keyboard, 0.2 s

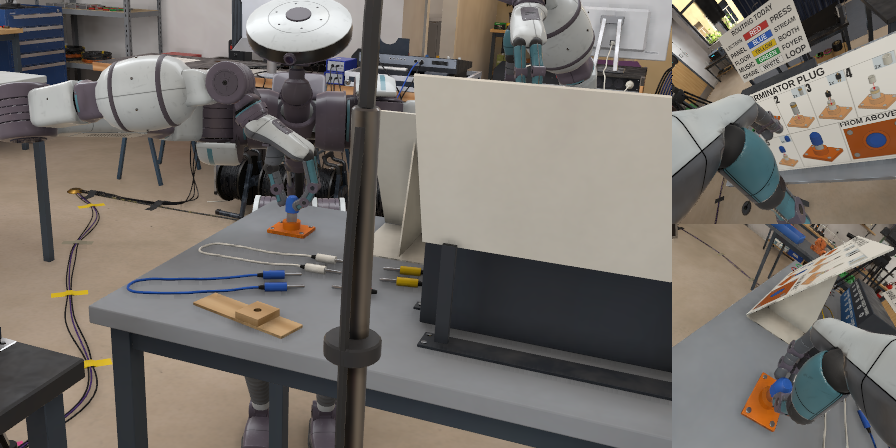R -73 445 1478, 1 100 1, 94 -1 -33, 17, tips 22 41 152, 34 79 154, 8 77 154. L 367 227 1547, 0 100 -1, 0 1 100, 119, tips 22 14 152, 30 -130 154, 6 -130 154. Base. Camera 515, 1 32 95, 100 -3 0

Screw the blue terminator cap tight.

R> a4 f2 w2 k1 e5 l2 x15 index 0 -1 0 middle 0 -1 0
